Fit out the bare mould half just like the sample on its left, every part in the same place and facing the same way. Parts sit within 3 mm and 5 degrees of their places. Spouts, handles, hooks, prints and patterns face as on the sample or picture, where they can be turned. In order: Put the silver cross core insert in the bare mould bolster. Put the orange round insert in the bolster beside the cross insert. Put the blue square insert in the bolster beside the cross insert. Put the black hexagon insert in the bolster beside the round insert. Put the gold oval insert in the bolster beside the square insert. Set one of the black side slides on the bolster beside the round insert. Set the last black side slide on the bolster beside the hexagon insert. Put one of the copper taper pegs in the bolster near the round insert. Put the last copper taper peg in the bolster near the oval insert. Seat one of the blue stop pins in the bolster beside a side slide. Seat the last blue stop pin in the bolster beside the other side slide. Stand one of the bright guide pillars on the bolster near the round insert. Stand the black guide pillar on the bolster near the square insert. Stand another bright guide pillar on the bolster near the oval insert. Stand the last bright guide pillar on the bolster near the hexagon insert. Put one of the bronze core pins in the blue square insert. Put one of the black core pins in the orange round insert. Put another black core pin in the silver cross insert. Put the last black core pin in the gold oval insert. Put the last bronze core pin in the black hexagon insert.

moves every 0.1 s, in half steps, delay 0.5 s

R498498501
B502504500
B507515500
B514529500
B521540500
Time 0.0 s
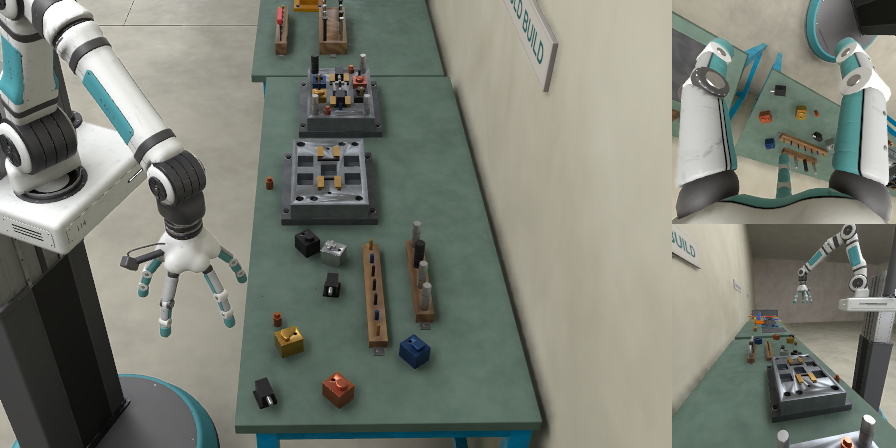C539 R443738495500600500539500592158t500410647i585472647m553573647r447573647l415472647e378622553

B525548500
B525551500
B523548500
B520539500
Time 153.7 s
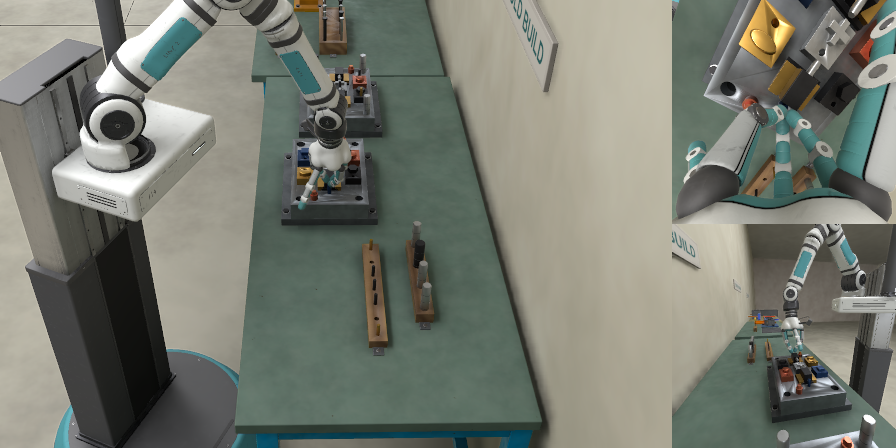C539 R499794656499597526596508473000t500493647i613463629m506506650r493506650l388463629e449647619

R498512499i494502504l506502504
R498512499l503501502
R495510497t500506496i499500501m493495496r507495496
Ri503499498l498499498
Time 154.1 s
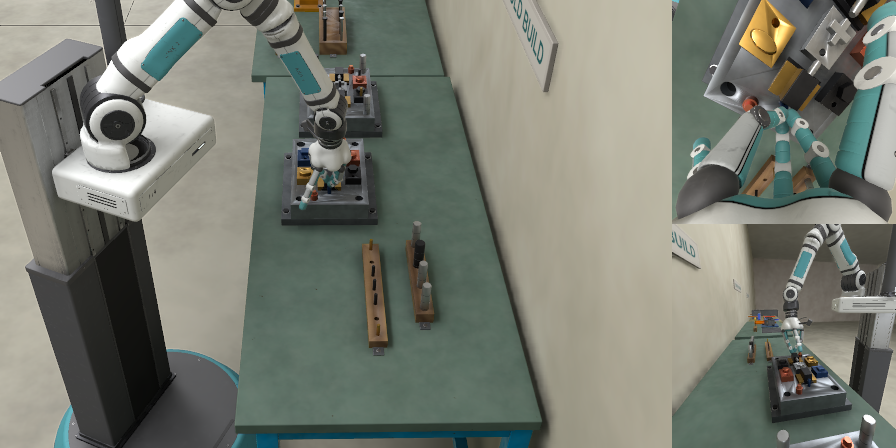C539 R499795656499597526596508473000t500495646i607465634m506505651r493505649l394465634e450648620

R494510495i503499498l497499498
R496510493t500507497i503499498m493494496l497499498
Rl497499498
R495508497
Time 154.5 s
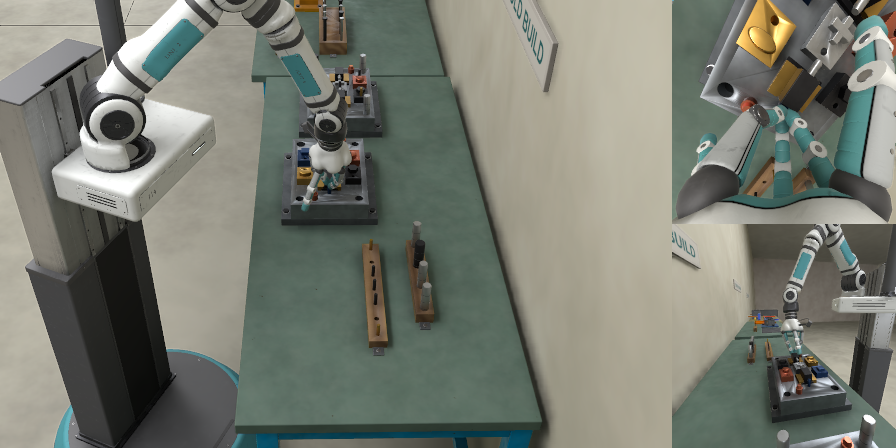C539 R500796656499597526596508473000t500493647i600467639m506504650r493505649l399467639e451648620

hold
Ri501500499m492493495
hold
R493512498
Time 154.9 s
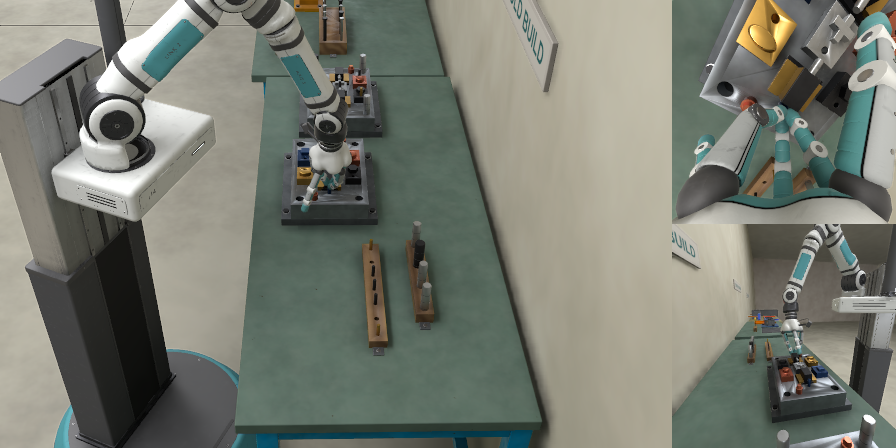C539 R500796655499596526596508473000t500493647i604466636m506504650r494505649l396466637e451649619

R493516498
R493518496
R493518498
R493518498
R493516498
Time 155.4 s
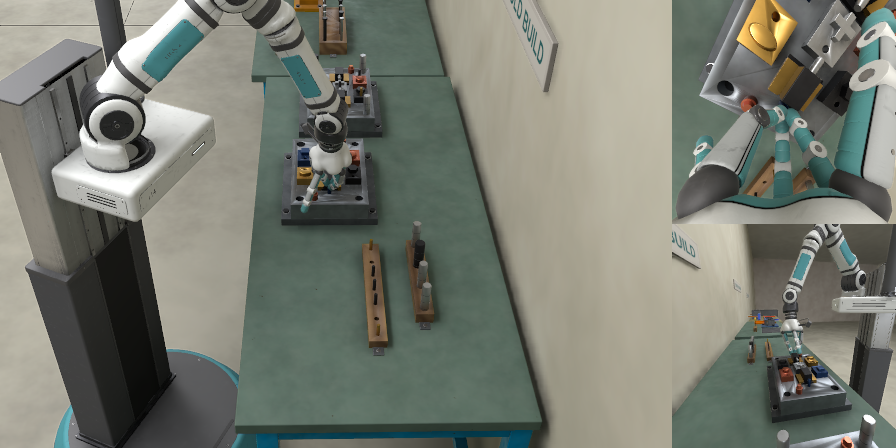C539 R500796655499596526596508473000t500493647i605466635m506504650r494505649l395466636e451649619

R493518498
hold
hold
R495506497t500504498m496497498r503497498
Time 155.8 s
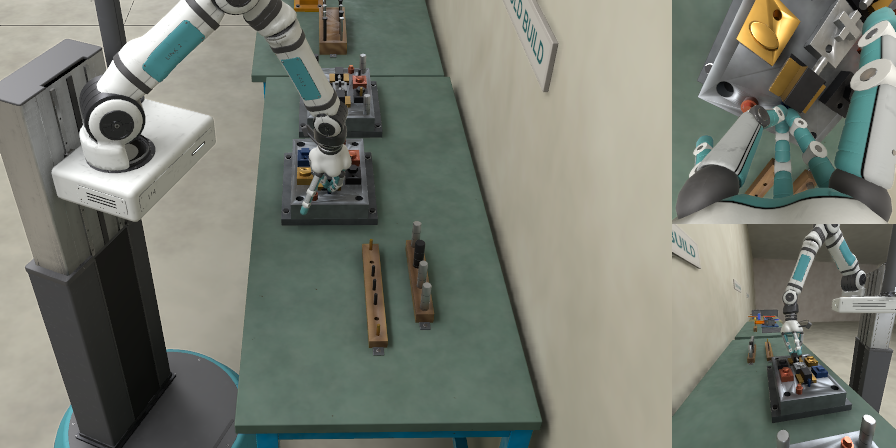C539 R500798655500596526596508473000t500493647i606466635m506504650r494505649l395466636e452650620

R497498497t500501500m500499500r500499500
R497490497t500499500m500501499r500501499
R496484493m502503499r500501499
R496472493t500497499i502499498m502504497r500502498l498499498
R497462497t500495500i504498496m502505498r499505499l495499496
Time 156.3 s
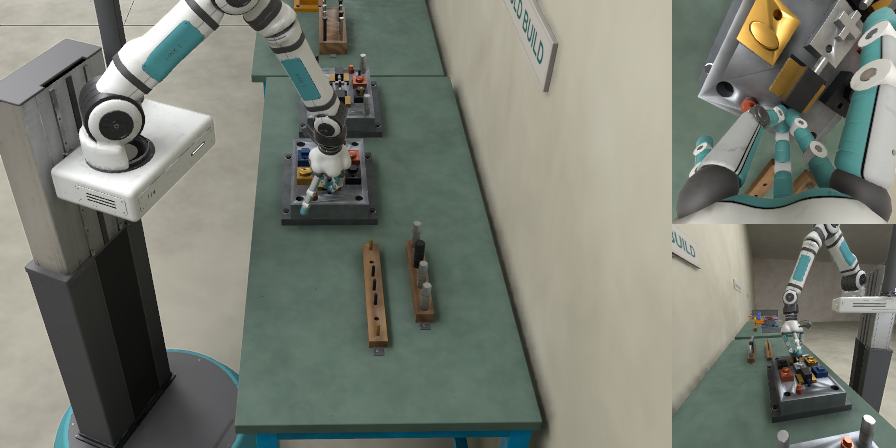C539 R500798655499596526596508473000t500493647i606466635m506504650r493505649l395466636e452650619

R498460499t500492500i505498496m502507498r498507499l494498495
R498466499t500490500i505499496m504508499r496509499l495499496
R498480499m504507499l496499497
hold
